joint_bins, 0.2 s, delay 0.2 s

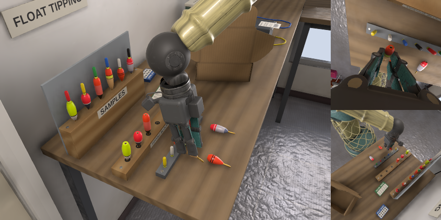R joints 132 21 35 98 -38 -65 46, 721 -114 873, -21 2 -98, -12 -99 0, 19. Torso joints 487. Camera 603 321 1333, 29 -73 -62, -94 -35 -3

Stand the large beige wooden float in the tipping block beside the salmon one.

141 128 117 141 106 156 141 30 129
